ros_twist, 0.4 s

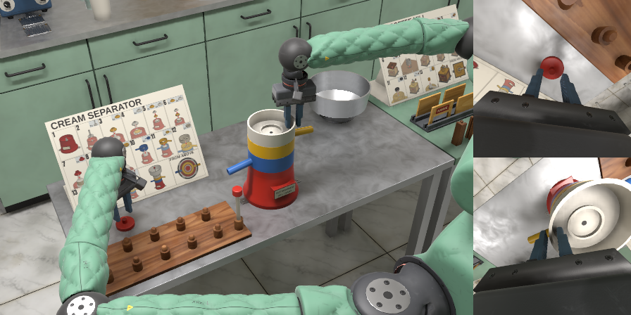R 698 34 238, 1 0 -100, 27 96 0, 20. L 796 535 51, 0 0 -100, -41 91 -1, 35. Base. Camera -320 736 1046, 71 -36 -60, -48 -88 -3

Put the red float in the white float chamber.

right_twist: {linear: {x: 0.036, y: -0.031, z: 0.110}, angular: {x: 0.00, y: 0.00, z: 0.00}}
right_gripper: {position: 0.038}
left_twist: {linear: {x: 0.001, y: 0.001, z: -0.049}, angular: {x: 0.00, y: 0.00, z: 0.00}}
left_gripper: {position: 0.035}
cmd_vel: {linear: {x: 0.000, y: 0.000}, angular: {z: 0.000}}
